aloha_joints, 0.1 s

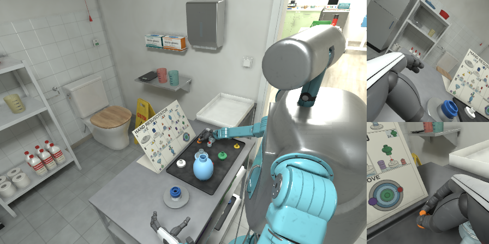R joints 7 26 -2 58 -20 -10 114, 498 -471 28, 68 30 -67, 41 -91 0, 0, tips 15 36 124, 16 59 125, 6 44 72. L joints 13 41 -56 76 24 31 97, 421 152 122, 19 -97 -17, -98 -19 0, 96, tips 15 25 115, 21 -119 116, 4 -120 117. Torso joints 423. Base. Camera 147 556 936, 34 -75 -57, -93 -37 -7
[0.234, 0.722, -0.978, 1.319, 0.424, 0.534, 1.691, 1.00, 0.015, 0.025, 0.115, 0.021, -0.119, 0.116, 0.004, -0.120, 0.117, 0.116, 0.450, -0.041, 1.007, -0.344, -0.168, 1.997, 0.00, 0.015, 0.036, 0.124, 0.016, 0.059, 0.125, 0.006, 0.044, 0.072, 0.423, 0.000, 0.000, 0.000]

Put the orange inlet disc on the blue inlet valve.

[0.234, 0.722, -0.978, 1.318, 0.424, 0.535, 1.691, 1.00, 0.016, 0.025, 0.115, 0.021, -0.119, 0.116, 0.004, -0.119, 0.117, 0.116, 0.450, -0.041, 1.008, -0.344, -0.168, 1.997, 0.00, 0.016, 0.042, 0.123, 0.017, 0.054, 0.124, 0.006, 0.044, 0.069, 0.423, 0.000, 0.000, 0.000]
